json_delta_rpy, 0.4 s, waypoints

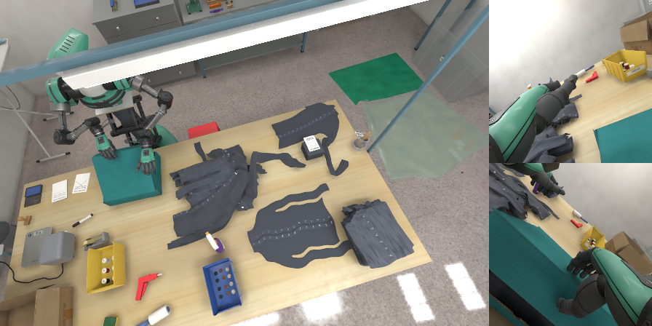R 512 46 235, 16 1 -99, 98 12 16, 52, tips 15 13 124, 22 80 125, 5 80 125, -12 81 122, -27 82 109. L 697 245 227, 41 -21 -89, -91 -4 -41, 0, tips 64 -96 80, 23 -81 105, 5 -84 111, -13 -78 105, -32 -69 91. Base. Camera 1426 761 1450, -44 5 -90, 26 96 -8

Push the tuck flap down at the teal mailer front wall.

{"right": {"position": {"x": 0.7, "y": 0.0, "z": -1.0}, "rotation": {"roll": 0.0, "pitch": -0.1, "yaw": 0.1}, "grip": 0.51, "thumb": {"thumb_x": -0.2, "thumb_y": 3.3, "thumb_z": 0.3}, "index": {"index_x": -1.0, "index_y": 0.0, "index_z": 0.0}, "middle": {"middle_x": -0.2, "middle_y": 0.0, "middle_z": -0.1}, "ring": {"ring_x": 0.1, "ring_y": -0.3, "ring_z": 0.0}, "little": {"little_x": -0.1, "little_y": 0.1, "little_z": 0.0}}, "left": {"position": {"x": 60.1, "y": -66.8, "z": -45.0}, "rotation": {"roll": 5.9, "pitch": 4.9, "yaw": -9.3}, "thumb": {"thumb_x": 0.1, "thumb_y": 0.1, "thumb_z": 0.0}, "index": {"index_x": 0.0, "index_y": 0.1, "index_z": 0.0}, "middle": {"middle_x": 0.0, "middle_y": -0.1, "middle_z": -0.1}, "ring": {"ring_x": 0.0, "ring_y": 0.1, "ring_z": 0.0}, "little": {"little_x": 0.2, "little_y": -0.5, "little_z": 0.3}}, "base": {"forward": 0.1, "left": -0.2, "turn_left": 0.0}}
